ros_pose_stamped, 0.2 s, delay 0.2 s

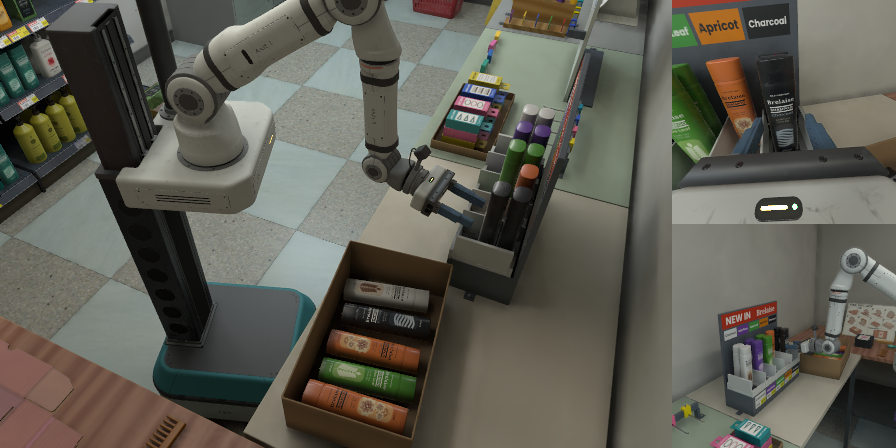R 654 -132 196, 89 -42 -18, -43 -90 -1, 60. Base. Camera 456 -936 937, -8 70 -71, 99 11 -1
pose: {position: {x: 0.6537, y: -0.1323, z: 0.1960}, orientation: {x: 0.750, y: -0.174, z: 0.624, w: 0.137}}
gripper: {position: 0.0601}
base: {forward: 0.0000, left: 0.0000, turn_left: 0.000}

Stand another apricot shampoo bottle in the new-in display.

pose: {position: {x: 0.6162, y: -0.1692, z: 0.2026}, orientation: {x: 0.738, y: -0.285, z: 0.603, w: 0.102}}
base: {forward: 0.0002, left: 0.0000, turn_left: 0.000}
